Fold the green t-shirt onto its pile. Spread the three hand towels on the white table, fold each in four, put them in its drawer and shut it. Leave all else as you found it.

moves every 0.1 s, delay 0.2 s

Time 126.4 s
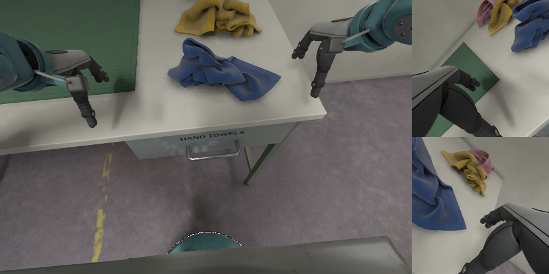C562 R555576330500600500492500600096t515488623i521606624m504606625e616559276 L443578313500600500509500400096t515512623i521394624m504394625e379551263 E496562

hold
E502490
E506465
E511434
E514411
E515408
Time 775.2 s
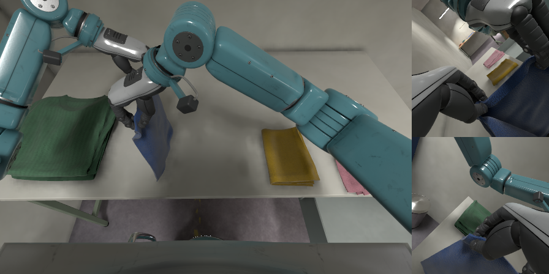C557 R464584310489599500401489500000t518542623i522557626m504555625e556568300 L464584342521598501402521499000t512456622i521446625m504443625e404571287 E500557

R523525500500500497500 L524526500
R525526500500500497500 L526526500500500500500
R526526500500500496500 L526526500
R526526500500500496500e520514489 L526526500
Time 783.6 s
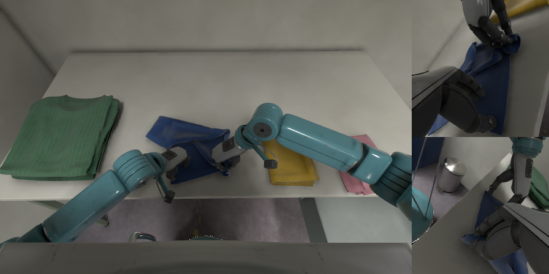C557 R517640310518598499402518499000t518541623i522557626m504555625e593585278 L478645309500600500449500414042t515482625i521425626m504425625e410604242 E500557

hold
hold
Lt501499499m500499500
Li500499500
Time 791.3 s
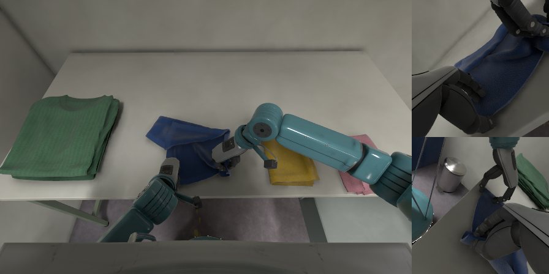C557 R517640311518598499402518499000t518541623i522557626m504555625e593585278 L475647303499600508509508401037t515479624i521428625m504426625e427610223 E500557

L500500501502500500500t501489497i500509498m500507499
L500500502t500495499i500507499m500504500
L500500502501500500500t500495500m500503500
L500500502501500500500t499497500i500506499m500503500
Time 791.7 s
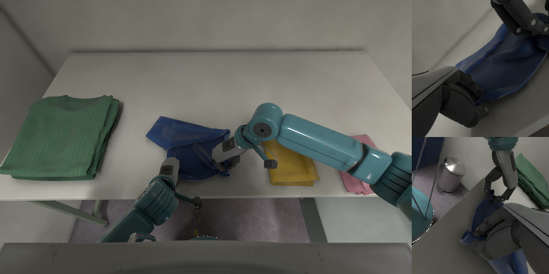C557 R517640310518598499402518499000t518541623i522557626m504555625e593585278 L475648304499599510509511401004t517457619i521439623m504436623e426610223 E500557

L500500502502500500500t499498500m500503500
L500500502t499499500i500505499m500503500
L500500501502500501500t499497500i500506499m500503500
L500500502t499496499i500507498
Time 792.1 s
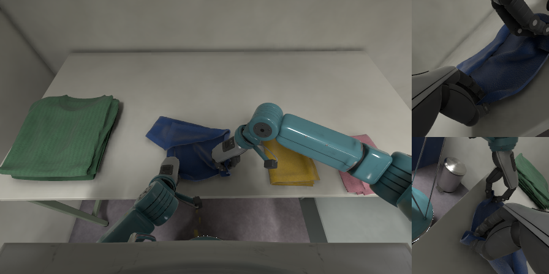C557 R517640310518598499402518499000t518541623i522557626m504555625e593585278 L475648305499599513509513401004t517458620i521439624m504438624e426610223 E500557

L500501501502500500500t500492498i499509498m500504499
L499500502t500488496i499511496m500506498
L499500501502500500500t501485494i499514495m500507498
L500500502502500500500t501482492i499516494m501508497
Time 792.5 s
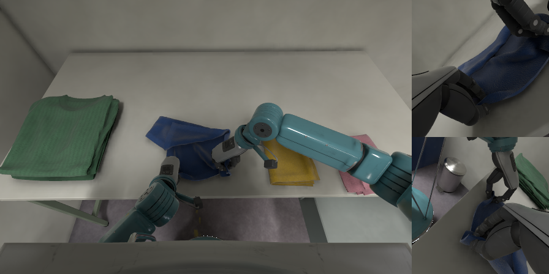C557 R517640310518598499402518499000t518541623i522557626m504555625e593585278 L475648306498599515509515402004t517458621i521440624m504439624e426610223 E500557

L500501501502500500500t502481491i499517493m501508497
L500500502502500500500t502479490i500519492m501509496
L500501501502500500500
L500501501t502478489m500509496
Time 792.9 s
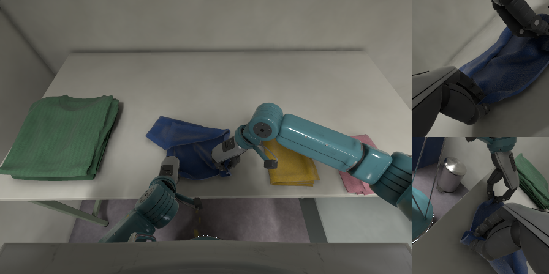C557 R517640310518598499402518499000t518541623i522557626m504555625e593585278 L475648306499598518509518402001t517457621i520440625m504441624e425610222 E500557

L500500501502500501500i497519492
hold
Li498520492
hold
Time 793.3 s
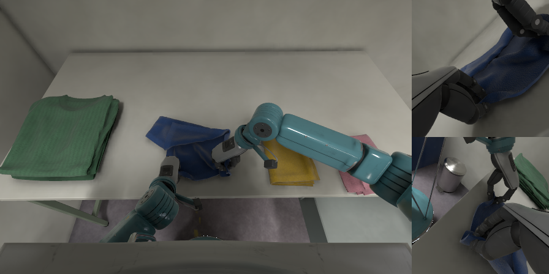C557 R517640310518598499402518499000t518541623i522557626m504555625e593585278 L475648307498598520509520403000t518457621i522441625m504442624e425610222 E500557

Lt502478489m501509496
Lt501477489
Lm500510496
Lm500510496
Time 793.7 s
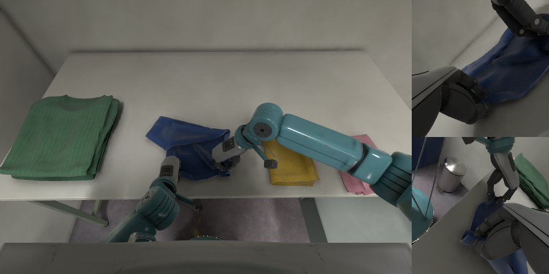C557 R517640310518598499402518499000t518541623i522557626m504555625e593585278 L475648307498598521509521403000t518457622i524442625m504442624e425610222 E500557

Li495520491
Lt500476488
hold
Li503521491
hold
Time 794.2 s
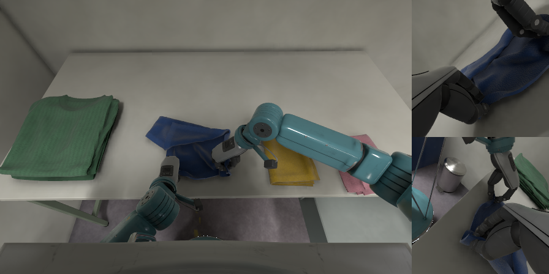C557 R517640310518598499402518499000t518541623i522557626m504555625e593585278 L475647307498598521509521403000t515457622i517441625m504443625e425610222 E500557

R500497502499504502500 L499498502500502500500i501522491
R501494504498509504500 L498494504500504500500i494520491m501510495
R501493505498511505500 L498491506500505500500
R501492505497511504500 L498490506500505500500t502475488i495520491
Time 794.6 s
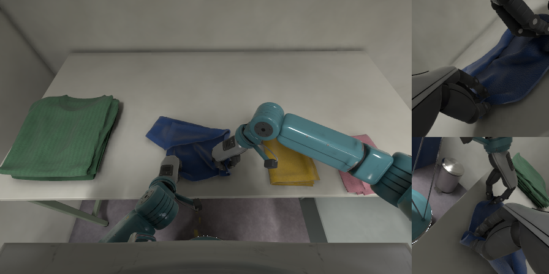C557 R517639311516599498401516503000t518541623i522557626m504555625e594585278 L475647308498598521507521402000t518457622i527443625m504443625e425610222 E500557

R501490506497511504500 L497488507500505499500
R502489507497511505500 L496487508500505500500
R502488507497511505500 L497486509500504500500
R502487507497511505500 L497486509500504500500m500511495
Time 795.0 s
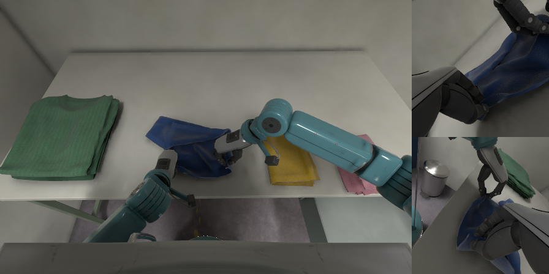C557 R517635313508599492402510519000t517542623i522557626m504555625e596585276 L474642310500598521500521402000t513457622i517441625m504442625e421609225 E500557

R502486507497511505500 L497484509500505500500
R502486508498511505500 L496483509499505500500
R502485509498511505500 L496481510499506500500i503522490e487495518
R502483510498512506500 L495480511499507500500
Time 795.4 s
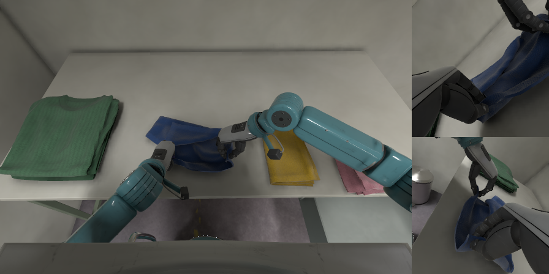C557 R517629316499599487406504534000t517542623i522557626m504555625e599584274 L472636314501598521493521402000t513457622i517441625m503442626e418608230 E500557

R502481512499512507500 L495478513499508500500
R502480512499512507500 L494475514499508500500
R502478513499512507500 L494472515500508500500
R502477514499512508500 L494471515499508500500
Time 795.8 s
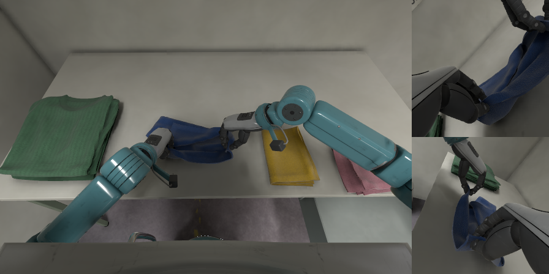C557 R518622321488598486413496550000t517542623i522557626m504555625e601584273 L470627319503598519483519403000t515457622i521441625m503442626e413606238 E500557

R502476514499512508500 L494469515499508500500i499522490
R502475513498513507500 L494468515499507500500
R502473511498513507500 L494468513499507500500
R502472509499512507500 L494467511499508500500
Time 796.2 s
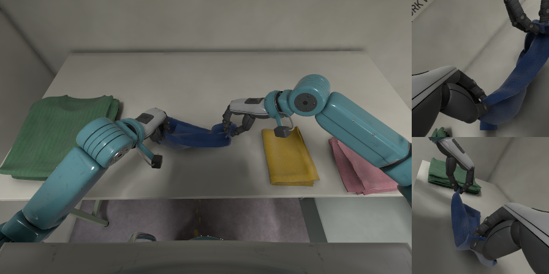C557 R518613326476596487423489563000t517542623i522557626m504555625e603582272 L468616325505598518473519405000t516457622i521441625m503442626e408602249 E500557

R502473507499512507500 L495467508500508500500
R502473504499512507500 L497468506500508500500
R502471501498510506500 L497468502499506500500
R501469499498507504500 L498467500499504500500
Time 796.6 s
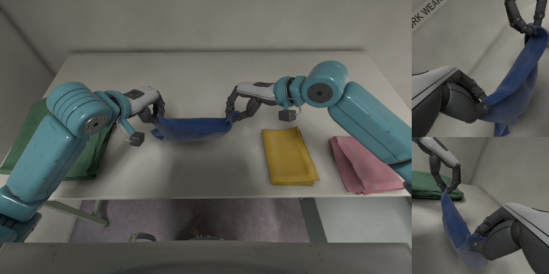C557 R518600330463592491439483577000t516542623i522557626m504556625e605581272 L466601329507598516462518409000t516457622i521441626m503442626e405597260 E500557

R501467497499505503500 L499466498500504500500
R502465496499504502500 L499464497500504500500
R502464495498504502500 L499464495500504500500
R501464494498504503500 L499464494500503500500
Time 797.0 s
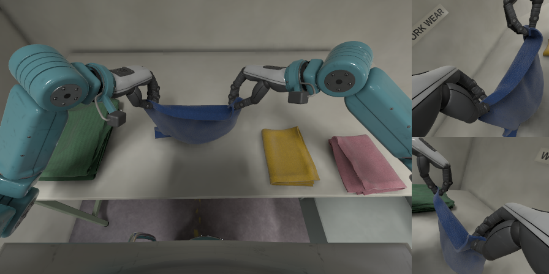C557 R519587329457590493448482584000t516542623i522557626m504556625e606579273 L465586329508598516455518412000t516457622i521441626m503443626e404591269 E500557

R501465493498505503500t503526487 L499466493500503500500e493475522
R502467493498505503500 L499467493500504500500e484467520
R502470493499504502500 L498470493499504500500e483466516
R501473492499502501500 L499473493499503500500e487468513
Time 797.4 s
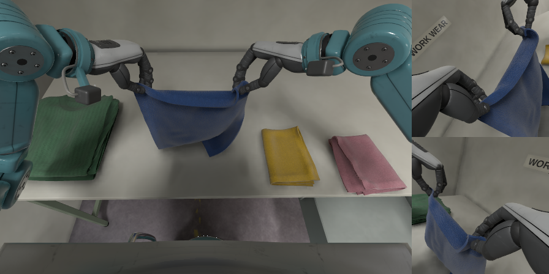C557 R519573327453588493454482587000t516542623i522557626m504556625e606574277 L465573327509598515452518414000t516457622i521441626m503443626e404583278 E500557

R501474490499501501500 L499474491500502500500e488471510
R501474489 L499475489500502500500e489472508
R501475488 L499475488500502500500e489472507
R500476487 L499476488500502500500e491472506
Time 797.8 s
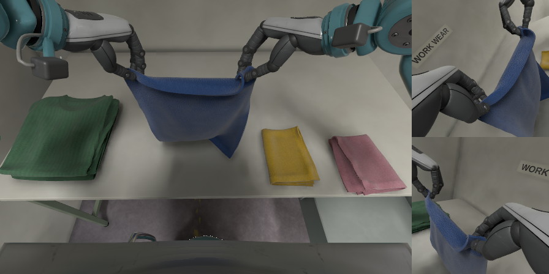C557 R520560323451587494458482589000t516542623i522557626m504556625e606569281 L464559323509598515448517417000t516457622i521441626m503443626e397569284 E500557

R500479487500500500500 L500479487e491473504
R501481488 L500481488500502499500e489474500
R501485490 L499484490e491479499
R501488492 L499488493499502500500e494484500
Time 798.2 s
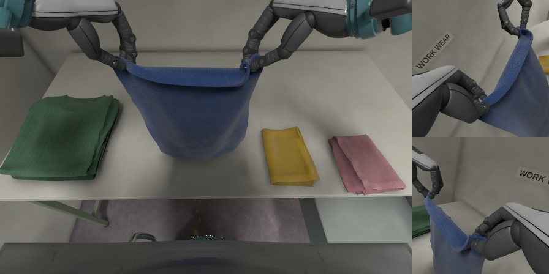C557 R520550318451587494458482589000t516542623i522557626m504556625e606563284 L464550318509598515446517418000t516457622i521441626m503443626e393557286 E500557

R500493496 L500493496m501511494e498491501
Le499497500
hold
hold
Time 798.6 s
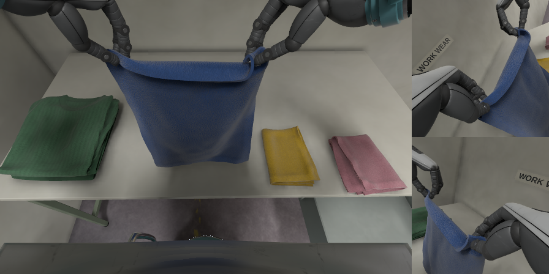C557 R520546315451587494458482589000t516542623i522557626m504556625e606560286 L464546315510599514444517419000t516457622i521441626m503443626e391550286 E500557

hold
R501500500
hold
hold
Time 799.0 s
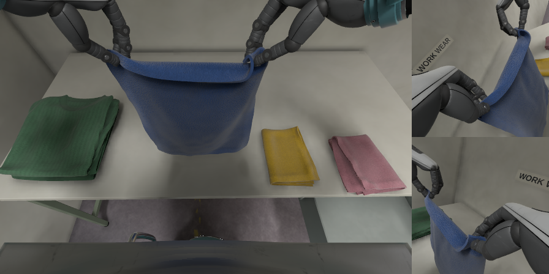C557 R520546315451587494458482589000t516542623i522557626m504556625e606560286 L464546315510599514444517419000t516457622i521441626m503443625e391550286 E500557

hold
hold
hold
hold
